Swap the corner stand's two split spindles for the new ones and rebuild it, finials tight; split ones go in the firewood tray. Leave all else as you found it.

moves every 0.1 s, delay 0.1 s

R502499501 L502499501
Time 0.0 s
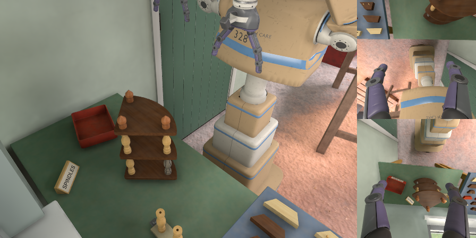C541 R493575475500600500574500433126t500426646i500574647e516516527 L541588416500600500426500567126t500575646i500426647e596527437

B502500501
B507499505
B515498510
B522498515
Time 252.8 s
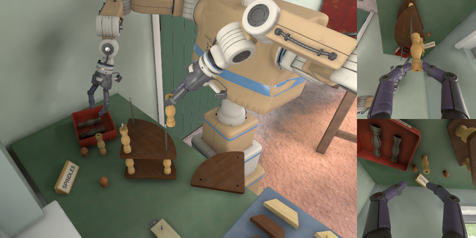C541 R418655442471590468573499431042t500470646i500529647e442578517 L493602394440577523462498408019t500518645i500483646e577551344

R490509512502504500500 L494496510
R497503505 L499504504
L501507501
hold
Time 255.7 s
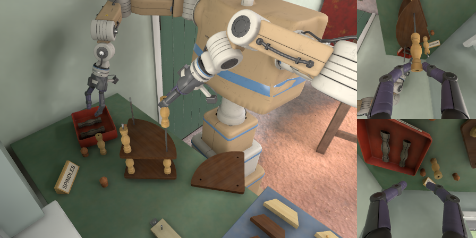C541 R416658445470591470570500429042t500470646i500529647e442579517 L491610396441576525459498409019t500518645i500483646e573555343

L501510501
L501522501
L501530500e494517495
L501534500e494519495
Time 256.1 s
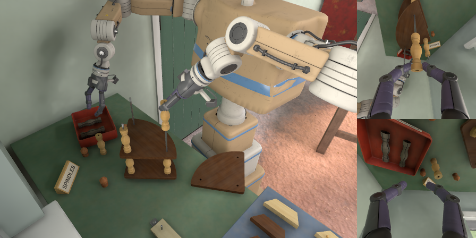C541 R416658445470591470570500429042t500470646i500529647e442579517 L490616396441576525459498409019t500518645i500483646e571560342

L502535501e494523494
L502536501e494524495
L502533501
L501528501
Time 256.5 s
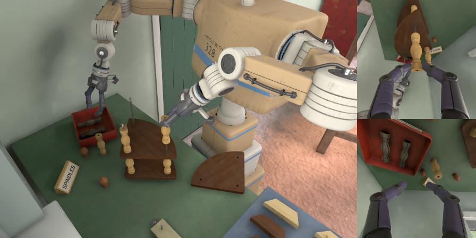C541 R416658445470591470570500429042t500470646i500529647e442579517 L491634396441576525459498409019t500518645i500483646e569569340

L501520500
L501511501
L501504501
hold
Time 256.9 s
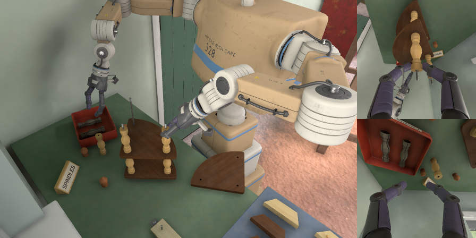C541 R416658445470591470570500429042t500470646i500529647e442579517 L491640396441576525459498409019t500518645i500483646e568574339

hold
Lt500490496i500514495
Lt500500499i500501500
Lt500502500i500498500
Lt500504500i500496500
Lt500509500i500490500
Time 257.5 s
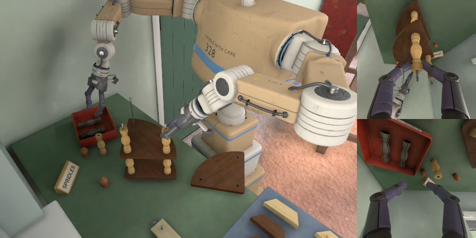C541 R416658445470591470570500429042t500470646i500529647e442579517 L491640396441576525459498409024t500521646i500481646e568574339

Lt500510500i500490500
Lt500505500i500493500
hold
hold
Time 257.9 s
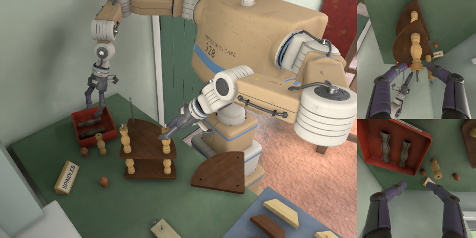C541 R416658445470591470570500429042t500470646i500529647e442579517 L491640396441576525459498409040t500529646i500472646e568574339

hold
R507502492 L509489497
R513507483 L517479493
R519511473 L520476492
R523513469 L517480494
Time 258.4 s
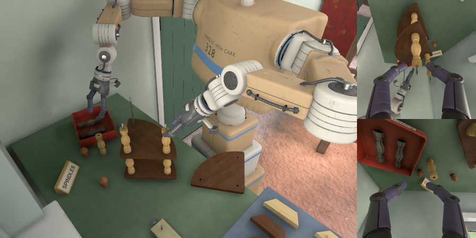C541 R421662436470591470570500429042t500470646i500529647e443581510 L497633394440576525459498409040t500529646i500472646e574570338

R520512473 L510488497
R514509481
R507504491 L500498501
hold
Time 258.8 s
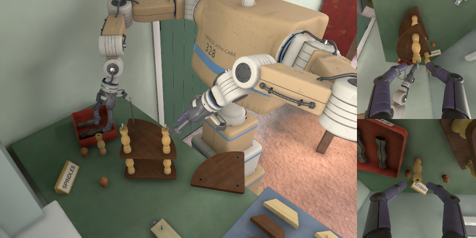C541 R426665429470591471570500429042t500470646i500529647e445584501 L498631393441576525459498409040t500529646i500472646e577568337

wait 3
L501499501
hold
R501499502
hold
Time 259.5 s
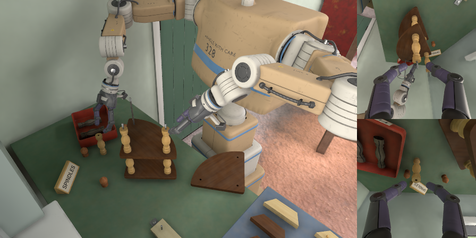C541 R426665429470591470570500429042t500470646i500529647e445584501 L498631393441576525459498409040t500529646i500472646e577568337

hold
hold
R498506499t500502499i500496499
R495513496t500509498i500487497e503507491
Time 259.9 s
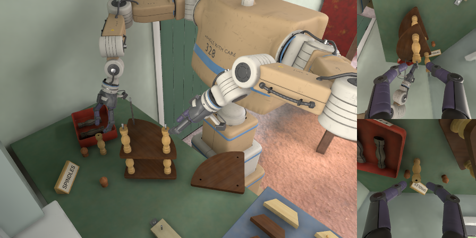C541 R425668429470591471570500429039t500471645i500527646e445585501 L498631393441576525459498409040t500529646i500472646e577568337

R495516495t500503499i500495499e503507491
R495514495t500510498i500486496
R496513497t500497502i500506502
R496511498
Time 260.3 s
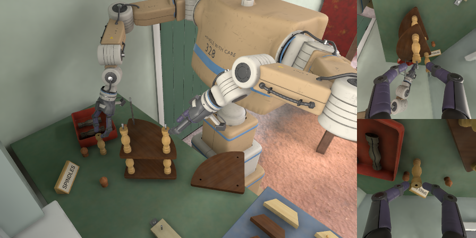C541 R423674427470591471570500429023t500478644i500518644e446588498 L498631393441576525459498409040t500529646i500472646e577568337

R498506499t500494502i500510503
Ri500504501
hold
hold
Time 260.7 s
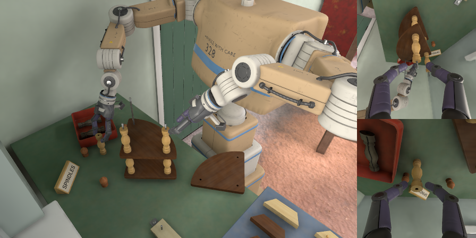C541 R423675426470591470570500429037t500473646i500527647e446590497 L498631393441576525459498409040t500529646i500472646e577568337

hold
Rt500506500i500495500
hold
Rt500506500i500495500
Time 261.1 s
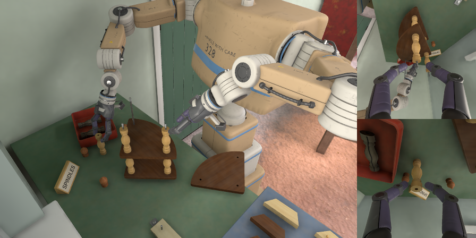C541 R423675426470591470570500429029t500478646i500523647e446590497 L498631393441576525459498409040t500529646i500472646e577568337

Rt500506500i500495500
Rt500506500i500495500
Rt500506500i500495500
Rt500504498i500495498
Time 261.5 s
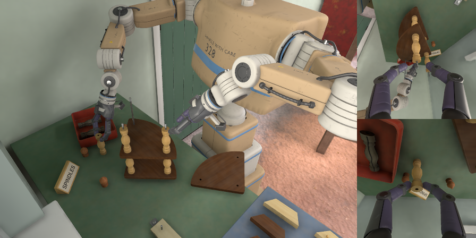C541 R423675426470591470570500429022t500482647i500520647e446590497 L498631393441576525459498409040t500529646i500472646e577568337

Rt500510495i500484493
Rt500517492i500473488
Rt500519491i500471486
Ri500472487
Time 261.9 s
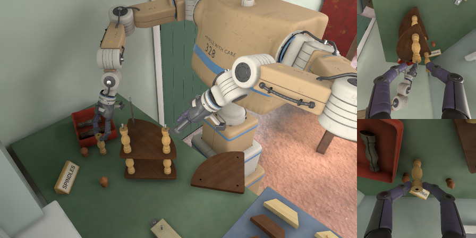C541 R423675426470591470570500429019t500483646i500518646e446590497 L498631393441576525459498409040t500529646i500472646e577568337

hold
R501498501
R501497501
R501495501
R501488501
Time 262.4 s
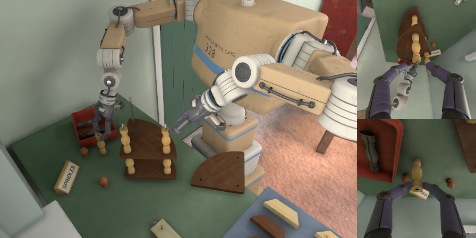C541 R423675426470591470570500429018t500483645i500518646e446589497 L498631393441576525459498409040t500529646i500472646e577568337

R501483501
R501487501
hold
hold
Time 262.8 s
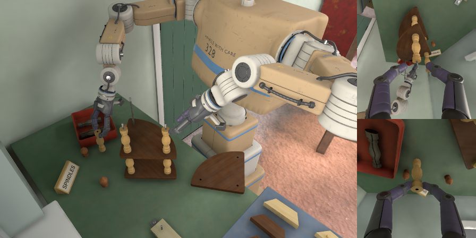C541 R423670426470591470570500429018t500483645i500518646e446587498 L498631393441576525459498409040t500529646i500472646e577568337

hold
R504488501500499500500 L500500501510495503500t500499500i500503499
R507477501500498500500 L501502500521490505500t500492498i500512497
R514463501500496500500 L505507500529488506500t500498500i500504499
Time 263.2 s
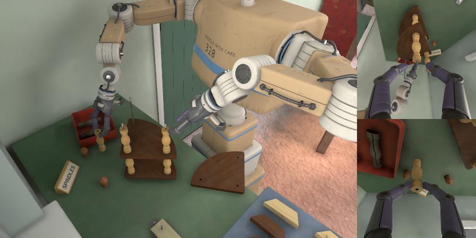C541 R423667426470591470571500430018t500483645i500518646e446584498 L498631393437572529464507407038t500528646i500473646e583575335

R520454502500494499500 L509512502531488506500t500491498i500513497e546542494
R523447503500492499500 L517522507527489505500t500501502i500496502e543538499
R524444504500492499500 L525532514522491503500
R525443504501492499500e506462505 L532540518520492501500
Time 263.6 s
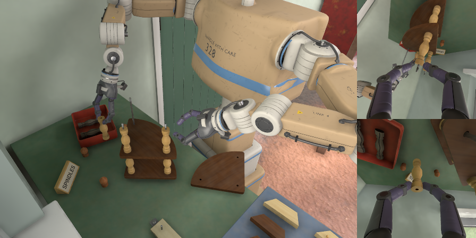C541 R432648427473591467577499437018t500483645i500518646e445572503 L503639395427553543478542412025t500523645i500481645e601591334

R525442504501491499500e511454505 L537544519520491501500t500502500
R526442503500491499500e515451506 L542544518520488501500
R525443503500492499500e519451508 L545542514520484501500
R524443504500492500500e520456508 L549539509520477502500
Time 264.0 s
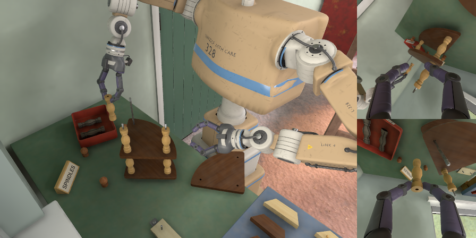C541 R444621428479591464585499448018t500483645i500518646e451551506 L521659403418537544492568428034t500526646i500476647e614605340

R524446504500492500500e520464508 L552536505520472503500
R522455504500493499500e519470508 L556534502521468504500
R519468505500494499500e514479507 L555529501521467506500
R515481506 L552522504521470508500
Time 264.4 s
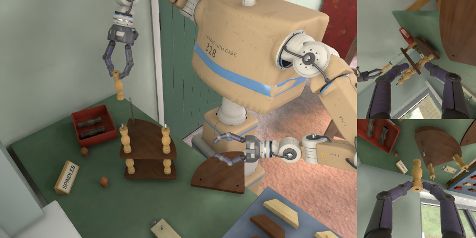C541 R452604429482591462590499456018t500483645i500518646e459538510 L541673403405525519512585449034t500526646i500476647e624624354

R511492508500498500500 L544514508519475510500e529538558
R509498507500498500500 L539510511519478511500e539524566
R506504505 L540508514520479512500e546511579
R503508502 L541509515519481513500e542502588
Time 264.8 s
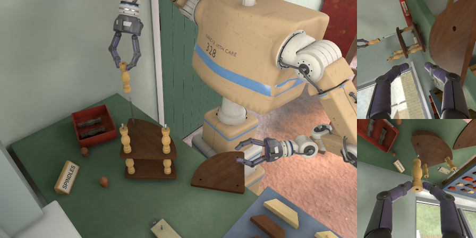C541 R457601431483591461591499459018t500483645i500518646e459537512 L560678406401509489511597480034t500526646i500476647e639635382

R501506502 L534516512515485510500e526501582
L521523508509491506500e507505568
L509532504505496503500e492511558
L503536502e481514549
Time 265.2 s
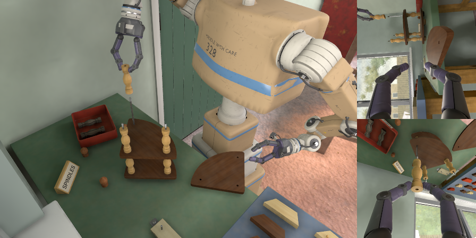C541 R457603432484591461591499459018t500483645i500518646e459538512 L573686410404499473500600499034t500526646i500475647e644637412

L501533500e478514539
L501524500500499499500e481510526
L501513500e490505512
hold
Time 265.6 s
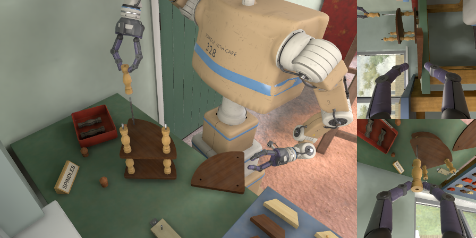C541 R457603432484591461591499459018t500483645i500518646e459538512 L573699410404499472499600500034t500526646i500475647e636641424

hold
hold
R501506500
R502512500499499500500
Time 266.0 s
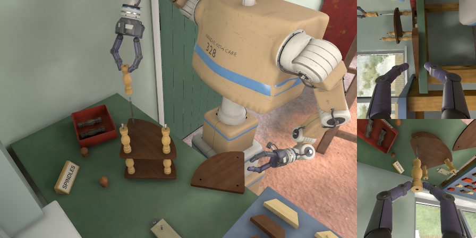C541 R457603432484591461591499459018t500483645i500518646e458539512 L573699410404500472500600500034t500526646i500475647e636641424

R502511500
R501507500
R501505501
R501504501
